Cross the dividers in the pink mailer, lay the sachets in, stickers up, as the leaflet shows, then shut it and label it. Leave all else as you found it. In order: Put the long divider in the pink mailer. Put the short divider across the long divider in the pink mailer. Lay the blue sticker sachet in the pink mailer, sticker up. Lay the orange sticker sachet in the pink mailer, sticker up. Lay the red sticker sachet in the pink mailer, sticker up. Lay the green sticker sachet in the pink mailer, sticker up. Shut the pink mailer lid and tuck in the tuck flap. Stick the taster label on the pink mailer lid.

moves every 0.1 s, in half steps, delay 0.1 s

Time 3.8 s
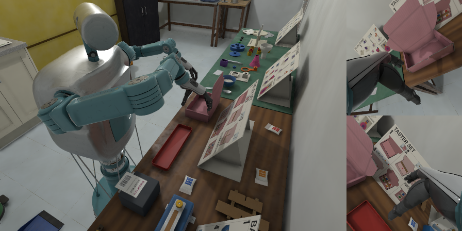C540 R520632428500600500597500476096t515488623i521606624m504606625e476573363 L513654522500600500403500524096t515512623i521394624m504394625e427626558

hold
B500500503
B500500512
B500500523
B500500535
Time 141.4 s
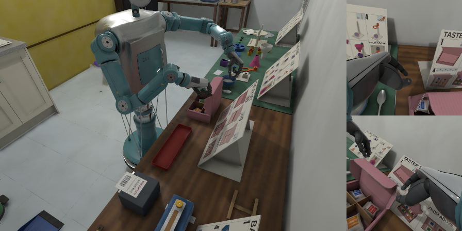C540 R534638455535590526593471475011t515529625i515564625m506544574e437646450 L580642510469572439405476520006t515468624i516439625m506457573e551603615

R503522470541524508500e493500496 L468508527495516472500
R502522474535520507500e489498487 L469508523496514476500
R502520476530516505500e493500494 L473508518495514480500
R502518482523512506500 L476506515495512486500
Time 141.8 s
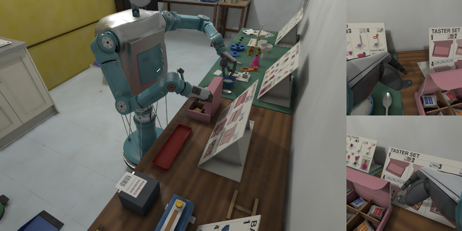C540 R535643450536581547588488454011t515529625i515564625m506544574e436646450 L574644516478576439405497531010t515471624i515436625m506457574e546601625

R502510490514508503500 L485502509498508493500
hold
hold
hold
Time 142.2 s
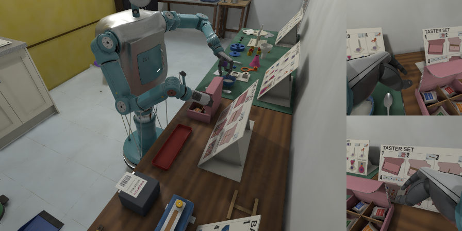C540 R535645447537576554585496447011t515529625i515564625m506544574e436647451 L571645518479577439407504537010t515471624i515436625m506457574e544600628

hold
R503512505 L500512494
R506522508 L497522487498500500500
R509518513 L494518484
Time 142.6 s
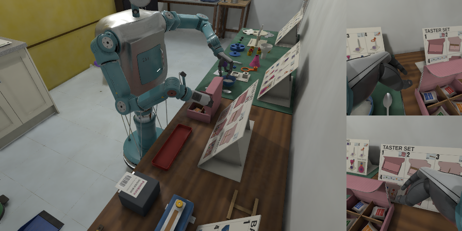C540 R536646448537576553585496447011t515529625i515564625m506544574e436647451 L571646517479576439407504537010t515471624i515436625m506457574e544601627

R510506517e499498498 L492508482
R509500521e498494491 L488500481
R507498520e498496493 L486500480
R503500519e500502500 L485500484
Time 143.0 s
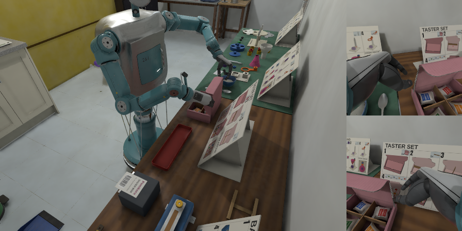C540 R538648452537576553585496447011t515529625i515564625m506544574e436647451 L569648513479576439407505537010t515471624i515436625m506457574e545604624

R501500519e499504504 L486500488
R501502519 L486500490
R501500519 L484500488
R503500519 L485500486
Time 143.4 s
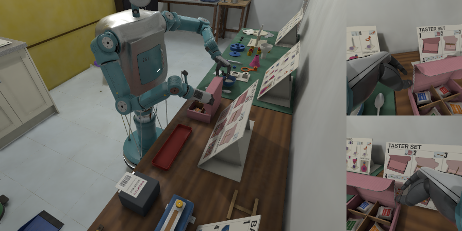C540 R538648456537576553585496447010t515529625i515564625m506544574e436647452 L566648511479576439407505537010t514471624i515436625m506457574e546606622

R504500517 L487500484
R506500518t501500500 L489500485
R508500517e503498497 L491500485
R505500512t502500500e500496494 L495500488t502501501
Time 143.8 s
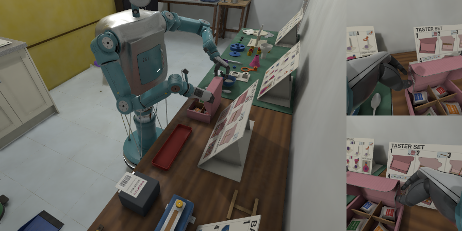C540 R539648459537576553585496447010t514529624i515564625m506544574e437648453 L563648508479576439407505537009t514471624i515436625m506457574e546608620

hold
L499500498500500500500
hold
Lt502501500
Rt503498499i500501500 Li500499500
